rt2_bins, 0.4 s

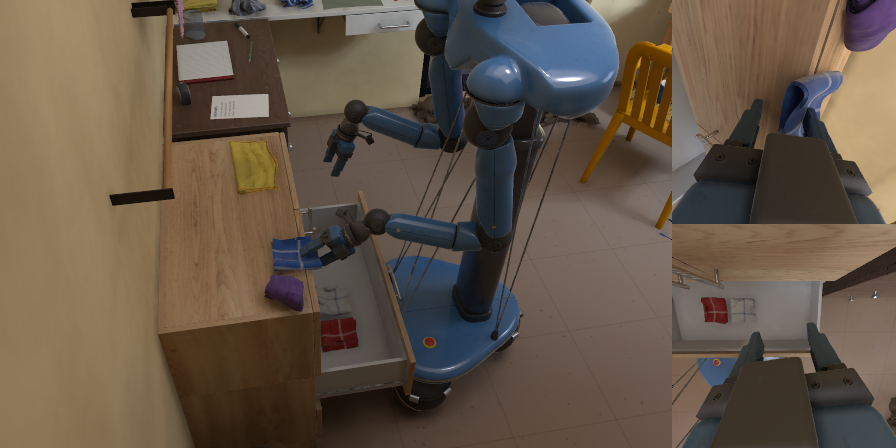R 364 -274 774, 34 0 -94, 17 -98 6, 64. L 496 135 783, 86 0 -52, 52 0 86, 60. Base. Camera 643 1333 2124, -13 -70 -71, -98 17 1

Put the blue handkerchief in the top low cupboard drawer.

0 128 128 128 128 128 128 83 122 130 125 128 90 130 93 128 128 128
